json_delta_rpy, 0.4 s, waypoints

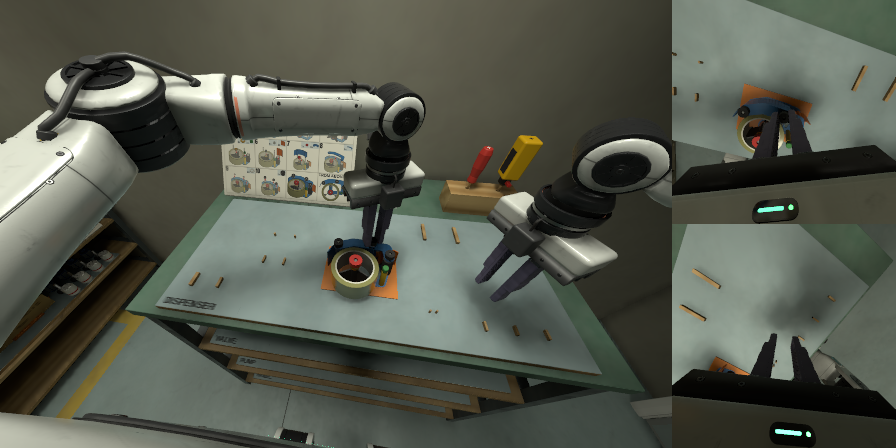R 394 -246 93, -1 0 -100, -91 -42 0, 27. L 479 -27 97, 0 0 -100, 41 -91 0, 18. Base. Head 8 45. Camera 150 11 465, 70 9 -71, 13 -99 0

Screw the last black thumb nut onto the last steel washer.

{"right": {"position": {"x": 0.5, "y": 0.0, "z": 0.0}, "rotation": {"roll": 0.0, "pitch": 0.0, "yaw": -0.5}}, "left": {"position": {"x": -0.1, "y": 0.7, "z": -2.1}, "rotation": {"roll": 0.3, "pitch": 0.0, "yaw": -48.9}, "grip": 0.07}}
